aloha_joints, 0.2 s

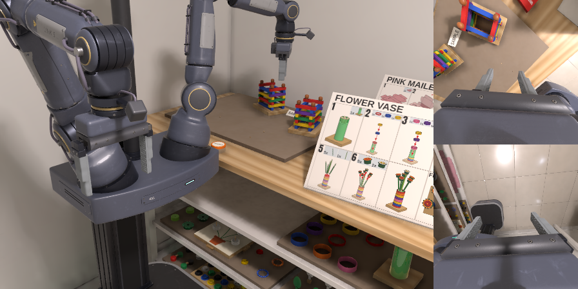R joints 4 10 2 88 -21 82 0, 427 -318 1089, 0 0 -100, 0 -100 0, 110. L joints 51 -10 -20 95 -10 75 -39, 124 557 1072, 0 0 -100, 53 -85 0, 55. Torso joints 494. Base. Camera 1011 -647 1426, -66 64 -39, 70 71 0
[0.889, -0.181, -0.351, 1.664, -0.177, 1.312, -0.677, 0.50, 0.074, 0.174, 0.029, 1.532, -0.359, 1.431, 0.005, 1.00, 0.494, 0.000, 0.000, 0.000]

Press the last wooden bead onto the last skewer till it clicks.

[0.891, -0.193, -0.352, 1.678, -0.182, 1.314, -0.677, 0.50, 0.074, 0.174, 0.029, 1.532, -0.359, 1.430, 0.005, 1.00, 0.494, 0.000, 0.000, 0.000]
